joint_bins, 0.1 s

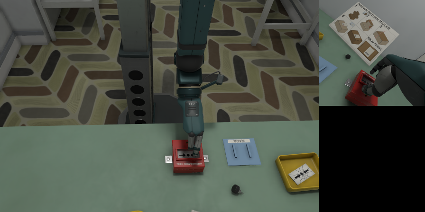R joints 87 75 106 -50 7, 107 -524 79, 8 -22 -97, -4 -98 21, 25, tips 15 19 124, 15 75 126, 6 43 74. Torso joints 936. Base. Camera 15 -859 701, -1 60 -80, 100 3 1

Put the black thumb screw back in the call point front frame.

123 130 116 140 145 66 128 128 128 128 128 128 128 128 128 128 128 128 128
